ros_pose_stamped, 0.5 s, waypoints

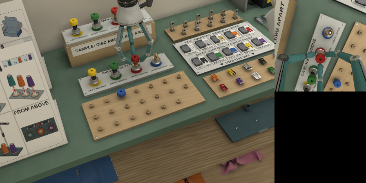R 246 -732 55, 0 1 -100, 3 100 1, 32, tips 0 -22 199, 19 11 199, -19 11 199. Base. Camera 368 112 732, -10 -71 -70, -97 22 -9
pose: {position: {x: 0.2457, y: -0.7318, z: 0.0548}, orientation: {x: -0.014, y: -1.000, z: -0.003, w: 0.001}}
gripper: {position: 0.0317}
thumb: {thumb_x: 0.0000, thumb_y: -0.0223, thumb_z: 0.1994}
index: {index_x: 0.0191, index_y: 0.0113, index_z: 0.1994}
middle: {middle_x: -0.0194, middle_y: 0.0107, middle_z: 0.1990}
base: {forward: 0.0000, left: 0.0000, turn_left: 0.000}

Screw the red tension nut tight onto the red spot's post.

pose: {position: {x: 0.2454, y: -0.7312, z: 0.0545}, orientation: {x: 0.577, y: -0.817, z: 0.000, w: 0.001}}
thumb: {thumb_x: 0.0000, thumb_y: -0.0217, thumb_z: 0.1996}
index: {index_x: 0.0188, index_y: 0.0106, index_z: 0.1995}
middle: {middle_x: -0.0191, middle_y: 0.0101, middle_z: 0.1993}
base: {forward: 0.0000, left: 0.0001, turn_left: 0.000}
